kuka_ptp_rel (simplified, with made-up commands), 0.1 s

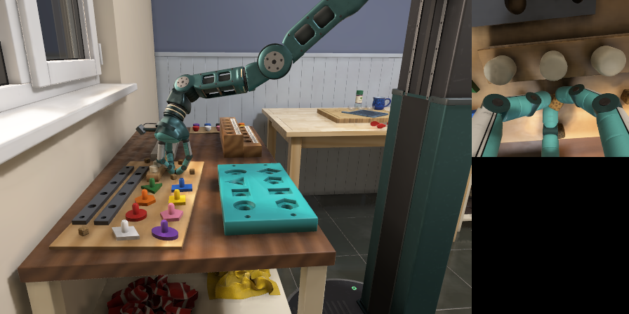R joints 16 39 41 40 -67 103, 602 -85 824, 0 0 -100, -66 -76 0, 9, tips 0 -8 148, 14 8 152, -12 7 151. Torso joints 742. Base. Camera 517 827 1154, -10 -95 -31, -99 11 1

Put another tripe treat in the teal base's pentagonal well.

PTP_REL {A1 0.00, A2 -0.14, A3 0.58, A4 -0.12, A5 -0.35, A6 0.31}
GRIP(0.0)
